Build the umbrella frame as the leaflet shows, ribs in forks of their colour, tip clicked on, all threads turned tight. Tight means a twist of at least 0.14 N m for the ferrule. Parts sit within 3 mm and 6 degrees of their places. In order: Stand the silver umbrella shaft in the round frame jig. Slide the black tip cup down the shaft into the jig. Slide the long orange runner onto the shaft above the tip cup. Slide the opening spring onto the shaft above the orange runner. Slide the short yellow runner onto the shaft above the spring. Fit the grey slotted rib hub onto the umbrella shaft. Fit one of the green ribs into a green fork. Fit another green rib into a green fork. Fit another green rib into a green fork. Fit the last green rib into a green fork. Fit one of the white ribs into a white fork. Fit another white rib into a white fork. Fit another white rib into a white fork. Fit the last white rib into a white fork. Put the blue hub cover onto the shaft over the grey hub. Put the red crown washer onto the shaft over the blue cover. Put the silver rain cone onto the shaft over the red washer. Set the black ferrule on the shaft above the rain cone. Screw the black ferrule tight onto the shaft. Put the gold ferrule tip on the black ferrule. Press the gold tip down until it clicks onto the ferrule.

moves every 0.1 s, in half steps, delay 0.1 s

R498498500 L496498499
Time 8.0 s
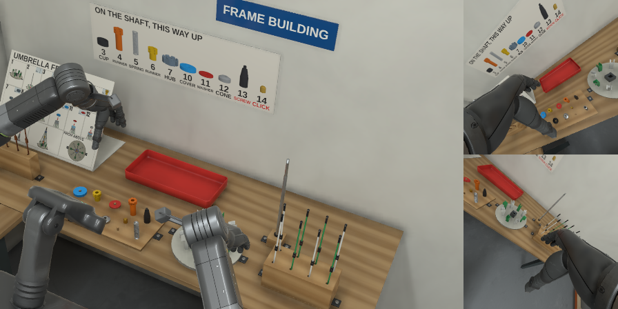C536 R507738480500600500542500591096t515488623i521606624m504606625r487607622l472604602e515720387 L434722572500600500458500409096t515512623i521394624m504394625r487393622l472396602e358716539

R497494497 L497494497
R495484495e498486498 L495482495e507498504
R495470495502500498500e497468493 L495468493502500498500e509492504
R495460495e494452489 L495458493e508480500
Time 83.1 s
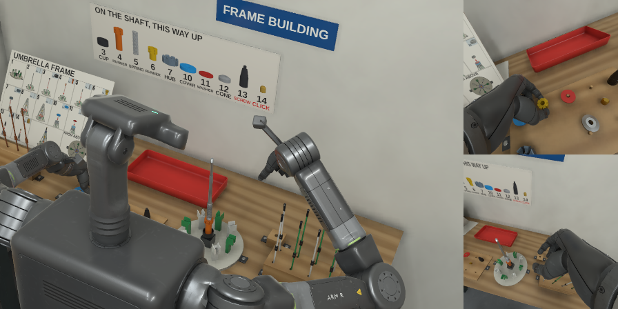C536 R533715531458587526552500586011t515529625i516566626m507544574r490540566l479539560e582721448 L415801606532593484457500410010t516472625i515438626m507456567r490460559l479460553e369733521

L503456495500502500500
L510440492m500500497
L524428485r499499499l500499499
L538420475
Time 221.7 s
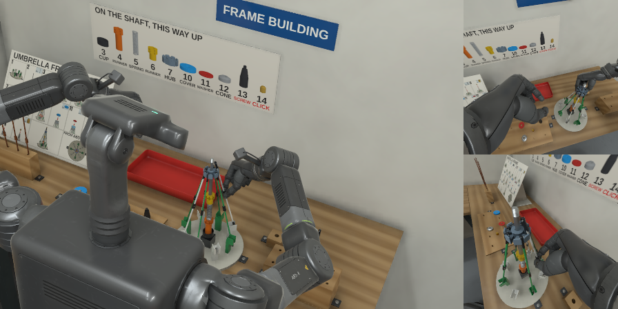C536 R512762567455588488476500597000t515538624i517554625m506545564r490542557l478542552e553733474 L456715569547586482464500407006t515468624i515438626m506456574r490460566l478461560e355691520

R504510499
R502510498t502507498i500494498r500501499
R502508498
R502508498
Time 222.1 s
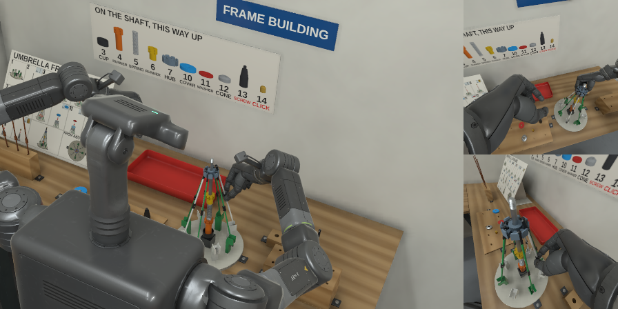C536 R512765568455588488476501597000t515538624i516554625m506545564r490542557l478542552e552734474 L456715569547586482464500407006t515468624i515438626m506456574r490460566l478461560e355691520

R502508498
R502510498
R502508498
R501506496
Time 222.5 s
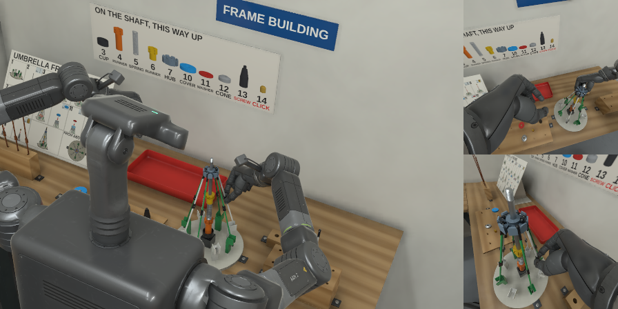C536 R513767568455588488476500597000t516538624i516554625m506545564r490542557l478542552e552735473 L456715569547586482464500407006t515468624i515438626m506456574r490460566l478461560e355691520

Re503494503
R500500498
R502496498500500500500
hold
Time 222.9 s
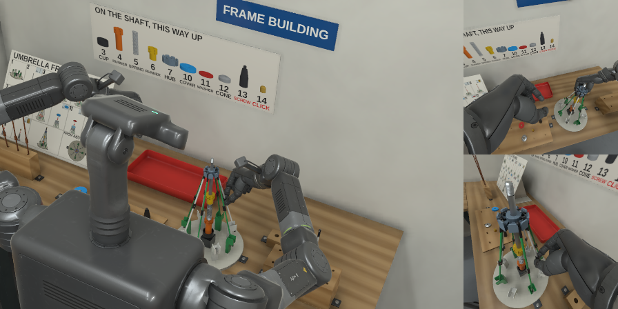C536 R513768568455588488476501597000t516538624i516554625m506545564r490542557l478542552e552735473 L456715569547586482464500407006t515468624i515438626m506456574r490460566l478461560e355691520

hold
R500498498
hold
hold
hold
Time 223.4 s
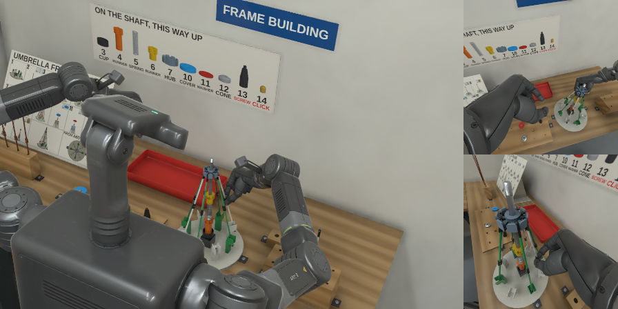C536 R513768568455588488476501597000t516538624i516554625m506545564r490542557l478542552e552734473 L456715569547586482464500407006t515468624i515438626m506456574r490460566l478461560e355691520

hold
Rt501505498i501494498
Rt500502499i500497499
Rt500499500i500501500
hold
Rt501499500i500502500
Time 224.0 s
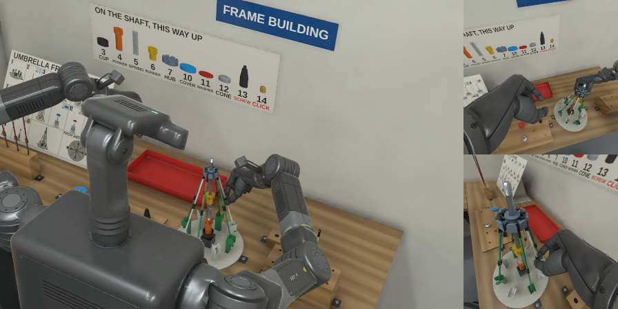C536 R513768568455588488476501597000t515537624i516554625m506545564r490542557l478542552e552734473 L456715569547586482464500407006t515468624i515438626m506456574r490460566l478461560e355691520

Rt500498500i499502500
Rt500496500i499504500
Ri499505500m500500501r500500501l500500501
Rt500498500m500501504r500500502l500500503
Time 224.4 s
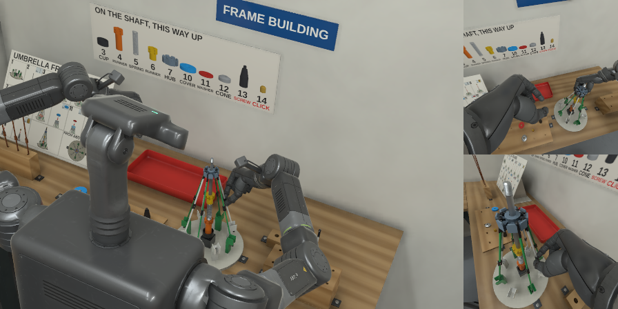C536 R513768568455588488476501597001t515535624i516557625m506545564r490542557l478542552e552734473 L456715569547586482464500407006t515468624i515438626m506456574r490460566l478461560e355691520

Rm500500505r500498506l501498505
Rm500499507r500499504l500499503
Rm500500504r500501504l500499502
Rm500500502r500500502l500500502
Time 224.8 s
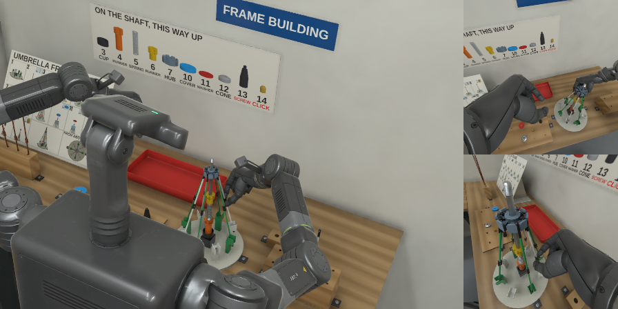C536 R513768568455588488476501597005t515533624i515561625m507544569r490541562l478540556e552734473 L456715569547586482464500407006t515468624i515438626m506456574r490460566l478461560e355691520

R502494498m500500502r500500502
R506488499
R515480499r500500502l501500501
R525472497500502502500m500500502
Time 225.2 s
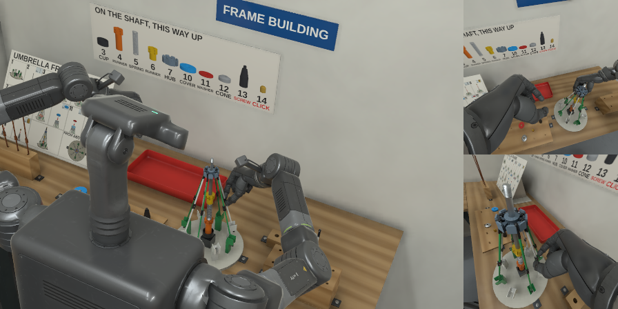C536 R513767568455588488476501597005t515533624i515561625m507544572r490541564l478540558e552734474 L456715569547586482464500407006t515468624i515438626m506456574r490460566l478461560e355691520

R542466493500504502500r500499501
R559462490501506504500m500499501r500499501l500499501
R576468481501508506500
R586478469502512509500
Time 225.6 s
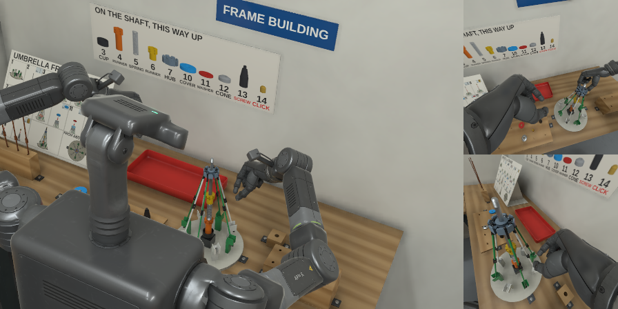C536 R522761567453588489478500598005t515533624i515561625m507544574r490541566l479540559e556731472 L456715569547586482464500407006t515468624i515438626m506456574r490460566l478461560e355691520

R589494458502518511500e553516442
R587506445503524515500e555526426
R581518438503526517500e547536414
R580524433502528519500e541538406
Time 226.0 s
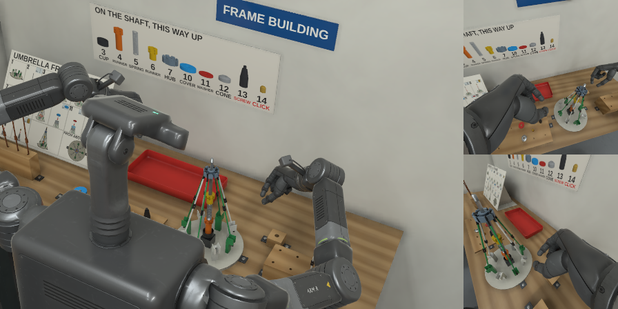C536 R540759560445584497491497600005t515533624i515561625m507543574r490540566l478539559e567735460 L456715569547586482464500407006t515468624i515438626m506456574r490460566l478461560e355691520

R578528433502530519500
R580526431504530519500
R578528431504528519500
R576528430504528519500
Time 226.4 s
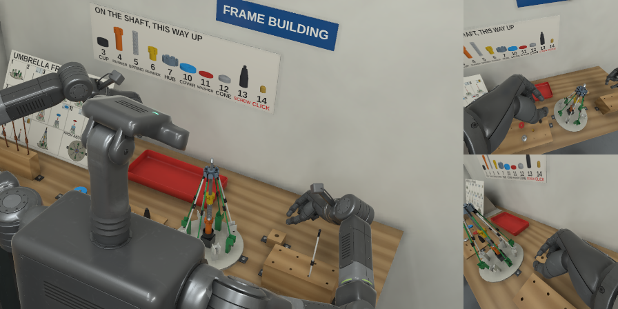C536 R557764546435575513514495599005t515533624i515561625m507543574r490540566l478539559e575742439 L456715569547586482464500407006t515468624i515438626m506456574r490460566l478461560e355692520

R573528428504530519500
R565524428502528519500
R548518420502528519500
R528510416503526517500
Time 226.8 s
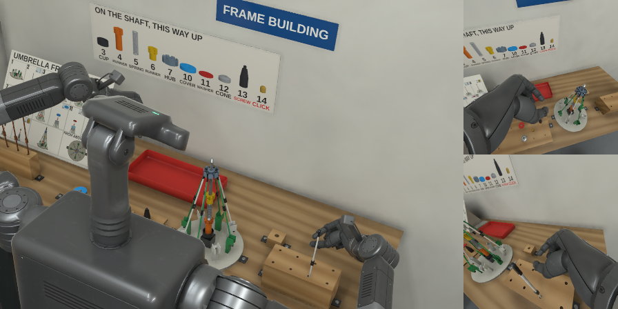C536 R572770532430565529535497593005t515533624i515561625m507543574r490540566l478539559e577746420 L456715569547586482464500407006t515468624i515438626m506456574r490460566l478461560e355692520

R506504426503522513500
R489502445502516511500
R483504466500510508500e498488453
R484506486
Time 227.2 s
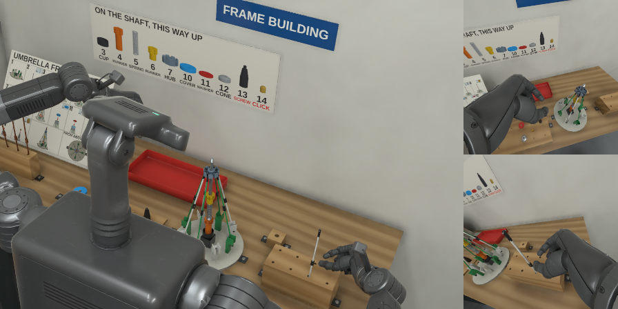C536 R575772517430557542551499586005t515533624i515561625m507543574r490540566l478539559e576746400 L456715569547586482464500407006t515468624i515438626m506456574r490460566l478461560e355692520

L500500500
hold
hold
hold
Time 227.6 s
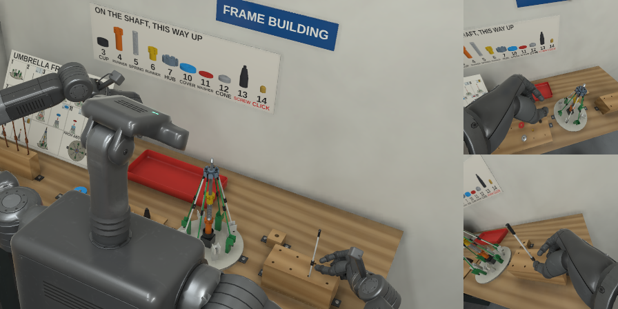C536 R573773515429556543552500585005t515533624i515561625m507543574r490540566l478539559e576745397 L456715569547586482464500407006t515468624i515438626m506456574r490460566l478461560e355691520

hold
hold
R498500502
hold
hold
